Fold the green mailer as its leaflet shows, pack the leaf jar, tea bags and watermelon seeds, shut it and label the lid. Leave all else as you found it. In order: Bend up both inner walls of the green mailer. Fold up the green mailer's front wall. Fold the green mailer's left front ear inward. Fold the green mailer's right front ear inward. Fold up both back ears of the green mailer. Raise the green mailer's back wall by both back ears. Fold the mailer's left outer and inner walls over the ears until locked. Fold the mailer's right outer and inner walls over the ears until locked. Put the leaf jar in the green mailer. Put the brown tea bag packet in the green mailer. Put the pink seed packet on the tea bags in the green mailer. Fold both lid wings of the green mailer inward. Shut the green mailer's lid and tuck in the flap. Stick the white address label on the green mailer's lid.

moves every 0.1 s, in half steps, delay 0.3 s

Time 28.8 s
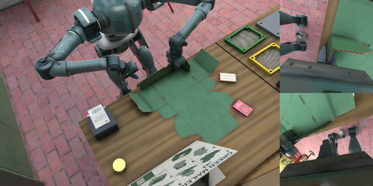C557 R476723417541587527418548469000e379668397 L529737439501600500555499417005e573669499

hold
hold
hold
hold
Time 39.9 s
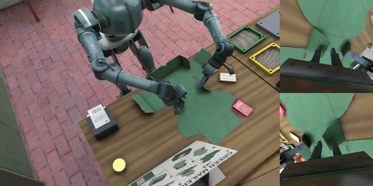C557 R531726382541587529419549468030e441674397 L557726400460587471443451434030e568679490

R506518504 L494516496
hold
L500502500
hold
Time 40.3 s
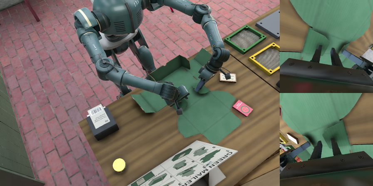C557 R534732384541587529419549468030e443676399 L555731398460587471443451434030e566682489

R500500500
hold
R499496498 L500496500
R492474495 L508474505
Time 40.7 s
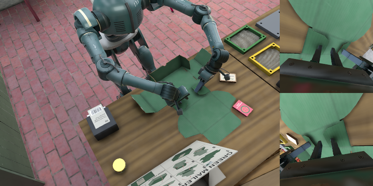C557 R534733384541587529419549467030e443676399 L554732398460587471443451434030e566682489

R482450487 L518450513
R475438484 L524438519
R469440482 L528440522
R466444479 L532446526
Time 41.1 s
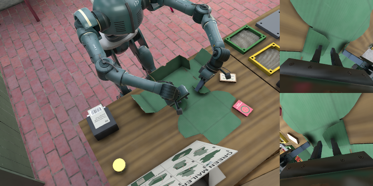C557 R533727383541587529419549468030e441674398 L556727399460587471443451434030e568679490

R464450478499498503510 L532452528504502499510
R471474485491490516500 L518472530515510490500
R481496495482482532500 L503494531528518478500
R487508499479478540500 L495504532536524471500
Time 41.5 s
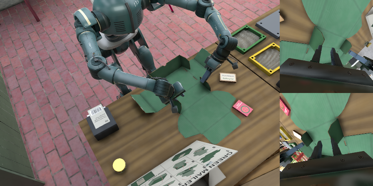C557 R526715379540587529419548467035e435668395 L563715405460587472443452434030e571674494

R485508499477478541500 L495504532538524470500
R484508498476480539500 L494504530538524470500
R486506497478480536500 L496504527534522472500
R491504499485488523500 L498502518521512483500
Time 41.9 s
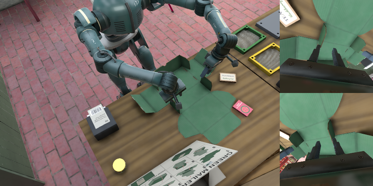C557 R522715378513597519416521450040e447663401 L563714412474597498426479436040e565668486

hold
R500500500499500503500
hold
R500502500
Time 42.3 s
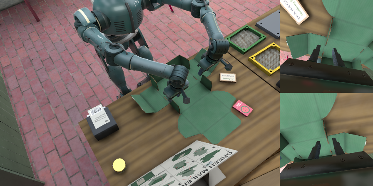C557 R520715377494599508419500442040e456662407 L562714416488598517419500441040e560665481

R499504498
R500516500
R501528502 L500500500
R499534503
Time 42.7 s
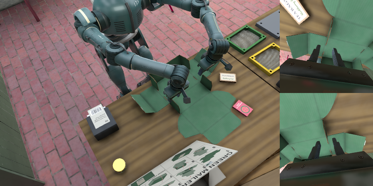C557 R520716377494599508419500442040e456662407 L562714416487598517419500441040e560665481

R499534503
R500536504
R501534504500500500474
R503520501
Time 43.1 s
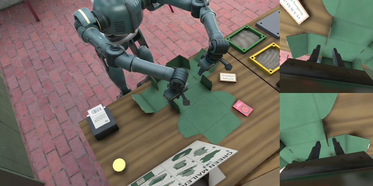C557 R520722378494599508419500442040e456665406 L562714416487598517419500441040e560665481

R503506503
hold
hold
R500500500500500500486
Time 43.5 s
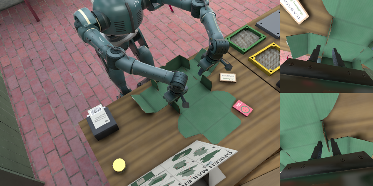C557 R520727378493599508419500442019e456667406 L562714416487598517419500441040e560665481

hold
hold
hold
hold
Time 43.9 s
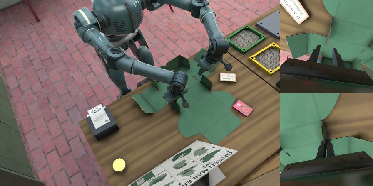C557 R520727379493599508419500442003e456667406 L562714416487598517419500441040e560665481

hold
R499496503488500492500
R496494506477500485500
R490492508473500480500
R491492510471500479500e432456473
R492494512468500478500e439458481
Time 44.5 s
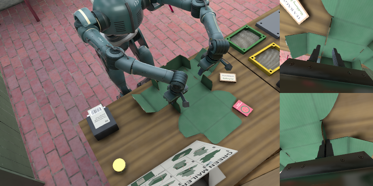C557 R520727379497600503419499442002e449664402 L562714416487598517419500441040e560665481

R491496514468500478500
R490498512468500478500 L498508501503502501500
R490500512468500478500 L495520504505502502500
R492502512465500477500 L494530507506500504500
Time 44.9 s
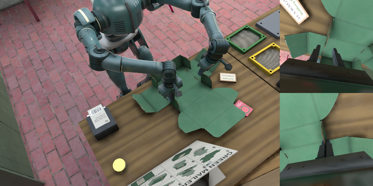C557 R518725381513597481419500442002e436656397 L562714416487598517419500441040e560665481

R492502512465500477500 L495532508508500505500
R494500511476500483500 L495530508508500505500
L494530507508500505474
L495524504506500504500
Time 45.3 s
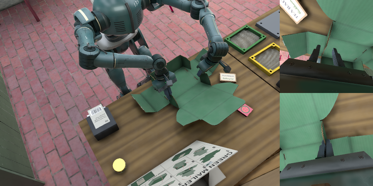C557 R516725384528587460419500442002e429651396 L561719417485597520419500442040e559668479

R501502497497500499500
L497500499
hold
hold
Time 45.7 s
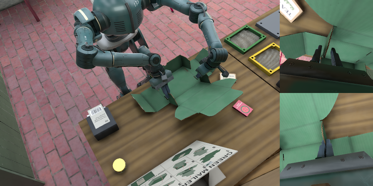C557 R515725386533583454419500442002e429651396 L560724418482595525419500442021e558671478

L500500500500500500486
hold
hold
R503498501499500498500
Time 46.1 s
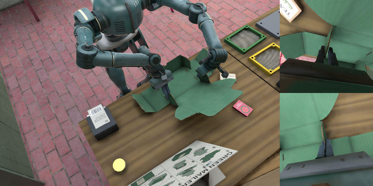C557 R515725386533582454419500442002e429651396 L560724418482595525419500442013e558671478

hold
hold
R503500501499500498532
hold
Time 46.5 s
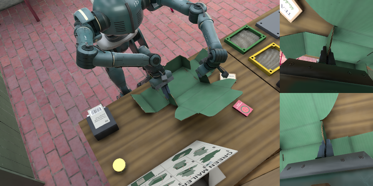C557 R515725385532582454419499442002e429651396 L560724418483595526418501442002e558671478

hold
hold
hold
hold
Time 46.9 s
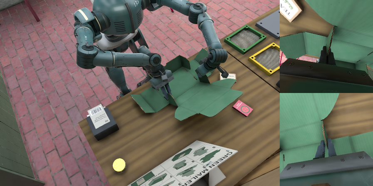C557 R515725386533582453419500442020e429651396 L559724418482595526418500442002e558671478

hold
R490504512503500501500
R476508533508500505500
R468510544512500508500 L499502503489500494500
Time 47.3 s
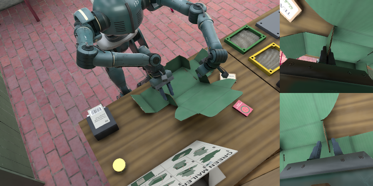C557 R515725385533582453419500442034e429651396 L559724418482595526418500442002e558671477

R465512550512500508500 L497504508477500485500
R465514550510500509500 L494506513471498481500
R465514550512500508500 L492508514469500480500
R475518535508500505500 L490508512468500478500e542484565
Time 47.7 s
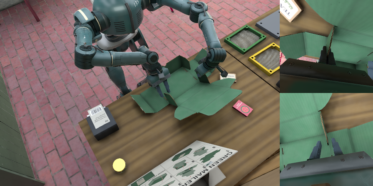C557 R509727394529587459418500442034e427651396 L559724418487597519418500442002e563670483

R489524515 L490508512470500477500e534488555
R502524495 L490510512471500479500e527498548
R511518485 L492512512471500479500e522498547
R514514480e507512502 L494516511470500477500
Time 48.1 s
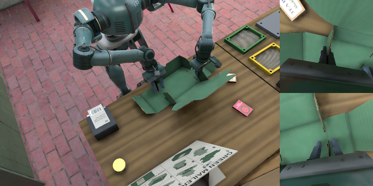C557 R504731401526590464419500442034e426651395 L557726421503600497419500442002e572668496

R514510480 L493510509470502477500e517504539
R514516480500500500500 L495512508471502479500
R513520482500500500480 L495518508471500479500
R510522488500500500500 L495510504477500485500
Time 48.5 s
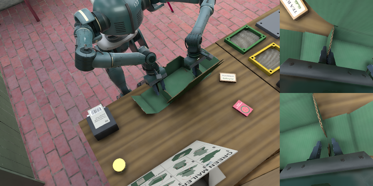C557 R506733397526590464419500442034e427653395 L556728423519595474419500442002e576668505

R504520494 L496504501489502494500
R500518500
hold
L499500498
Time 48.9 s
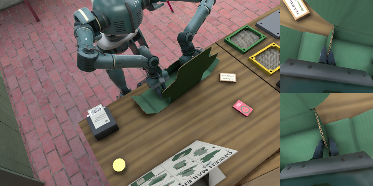C557 R509735395525590465419500442015e429655395 L555730425529587461419500442002e578670509

R496514501497500499485
hold
R496516500
hold
hold
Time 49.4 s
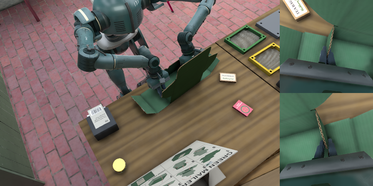C557 R509735395524591465418500442006e429655395 L555730425528587461419500442002e578670510

hold
L499500496497500499518
hold
hold
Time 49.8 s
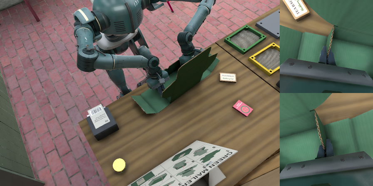C557 R509735394525591466419500442003e428655395 L555730425528588461419500442002e578670509

hold
L500492504
L490460519
L478428532
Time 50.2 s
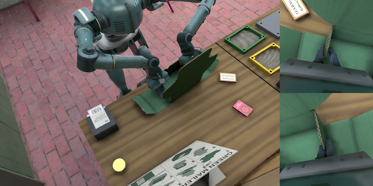C557 R509735394525591466419500441003e428655395 L554730424529587460419500442020e578670509

L474416538
L483420539501500504480
L518444536505496519500
L559466535509492535500
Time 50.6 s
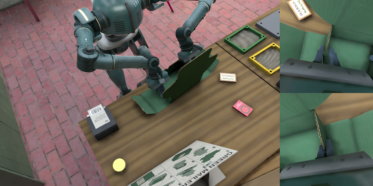C557 R509735394525591466419500441003e428655395 L551720429529587460419500442020e579665513

L588478539509492541500
L597486546509492541500
L599502552510492543500
L595522553509492541500
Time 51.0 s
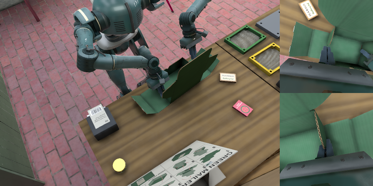C557 R509735394525591466419500441003e428655395 L558709437515592464422489439000e581664528

L589542554509490541500e499522541
L577560550509490541500e499520524
L555582537508492538500
L534596521508494531500
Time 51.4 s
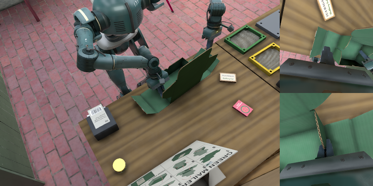C557 R509735394525591466419500441003e428655395 L578711449487595470432470433000e581668540

L514588508505496518500
L501562502
L497532499
L499510498
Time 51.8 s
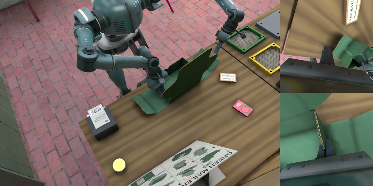C557 R508735394525591466419500441003e428655395 L589728456464590474446458428000e581675540

hold
hold
L470502484495492515500
L442502466489484528500
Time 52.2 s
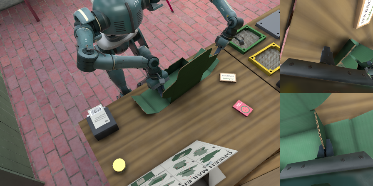C557 R508735394525591466419500441003e428655395 L588734456464590474446458427000e581676539

L436502460487486528500
L446500461488494520500
L457502467
L467498474497502503514e501494487
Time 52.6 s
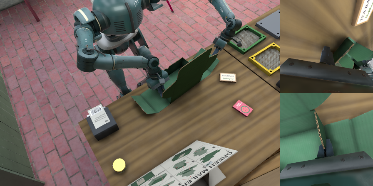C557 R508735394525591466419500441003e428655395 L580735452455583467457448426000e581679540

L480484488495506498500e501488497
L486468497492512495528
L484462498489514498500
L477458491484516502540
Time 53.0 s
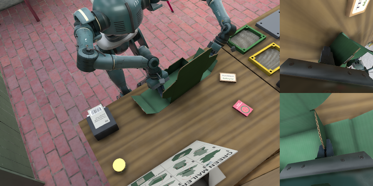C557 R508735394525591466419500441003e428655395 L572734446451579463461442429000e581678538

L470460484485516499500
L461464476488516496500
L451470467490516495500
L445476463491516493500
